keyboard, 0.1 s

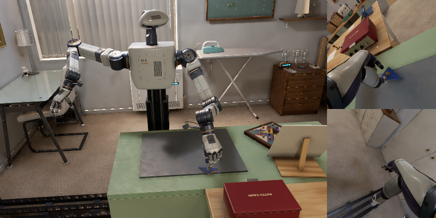R -619 663 1454, 0 100 0, -67 0 -74, 96, tips 15 -12 123, 21 106 124, 4 106 125, -13 107 122, -28 104 102. L 181 779 1060, 0 100 0, -24 0 97, 13, tips 15 -27 125, 15 -66 126, 7 -44 74, -10 -40 66, -21 -39 59. Base. Camera 1684, -2 42 91, 100 4 0

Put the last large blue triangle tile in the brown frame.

L> f6
